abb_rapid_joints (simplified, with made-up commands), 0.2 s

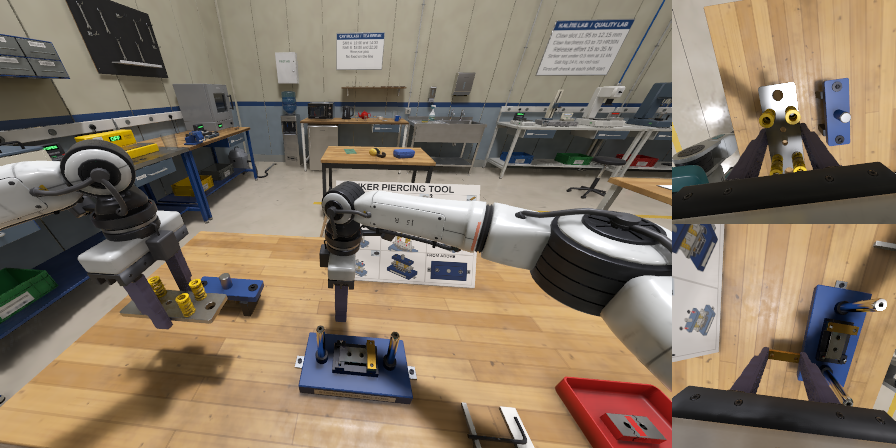R joints 95 1 -97 66 -83 85 -27, 510 35 78, 1 0 -100, -100 -3 -1, 55. L joints 102 69 -88 111 -81 100 -45, 406 334 158, 0 0 -100, 100 2 0, 58. Torso joints 387. Base. Camera 160 10 500, 86 9 -51, 11 -99 0
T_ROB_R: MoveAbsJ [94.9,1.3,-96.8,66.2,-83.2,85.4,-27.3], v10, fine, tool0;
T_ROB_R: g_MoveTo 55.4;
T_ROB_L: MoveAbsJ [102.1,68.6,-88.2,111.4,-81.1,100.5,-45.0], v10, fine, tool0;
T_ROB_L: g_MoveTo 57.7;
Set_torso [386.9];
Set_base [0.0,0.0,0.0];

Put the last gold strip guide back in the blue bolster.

T_ROB_R: MoveAbsJ [97.9,5.0,-96.9,77.8,-80.9,85.4,-19.3], v300, fine, tool0;
T_ROB_R: g_MoveTo 45.2;
T_ROB_L: MoveAbsJ [102.5,68.5,-87.9,111.4,-80.8,100.9,-44.9], v10, fine, tool0;
T_ROB_L: g_MoveTo 47.6;
Set_base [-0.2,0.0,0.0];
